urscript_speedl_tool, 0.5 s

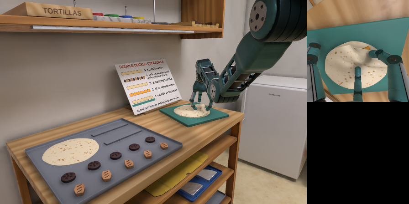R 250 348 1056, 0 100 0, -16 0 -99, 98, tips 0 -102 144, 35 20 152, -26 15 152. Base. Camera 384, -1 28 96, 100 3 0

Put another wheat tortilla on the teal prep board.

speedl(in_tool([-0.022, 0.055, -0.068, 0.00, 0.00, 0.00]), a=5)
rq_move(124)
set_thumb([0.000, 0.075, 0.017])
set_index([-0.011, -0.006, 0.001])
set_middle([-0.007, 0.005, 0.002])
set_base([0.000, 0.000, 0.000])
